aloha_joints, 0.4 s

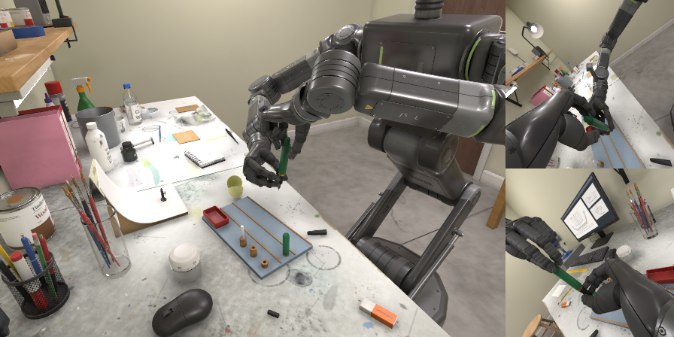R joints 53 44 -70 101 107 -6 33, 507 -7 142, -8 97 -22, 100 9 3, 6, tips 15 35 125, 23 57 125, 6 56 125, -10 43 56, -22 42 51. L joints 90 30 -76 80 122 -68 -52, 509 21 230, -3 -22 -97, 10 97 -22, 26, tips 15 -26 125, 24 -67 126, 7 -67 125, -10 -41 65, -21 -39 59. Torso joints 248. Base. Camera 898 478 511, -48 -73 -48, -82 57 -4
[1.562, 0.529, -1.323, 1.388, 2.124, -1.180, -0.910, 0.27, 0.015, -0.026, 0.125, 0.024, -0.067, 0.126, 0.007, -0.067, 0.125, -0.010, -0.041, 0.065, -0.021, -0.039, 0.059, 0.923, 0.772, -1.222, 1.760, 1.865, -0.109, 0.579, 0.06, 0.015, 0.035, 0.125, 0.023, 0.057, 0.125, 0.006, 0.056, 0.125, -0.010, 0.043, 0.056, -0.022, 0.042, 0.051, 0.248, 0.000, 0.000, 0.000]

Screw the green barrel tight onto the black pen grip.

[1.912, 0.663, -1.796, 1.746, 1.836, -0.640, 0.115, 0.27, 0.015, -0.027, 0.125, 0.024, -0.067, 0.126, 0.007, -0.067, 0.125, -0.010, -0.040, 0.065, -0.021, -0.039, 0.060, 0.952, 0.780, -1.249, 1.768, 1.854, -0.095, 0.608, 0.00, 0.015, 0.052, 0.119, 0.022, 0.051, 0.122, 0.005, 0.048, 0.122, -0.011, 0.043, 0.056, -0.022, 0.042, 0.051, 0.245, 0.000, 0.000, 0.000]
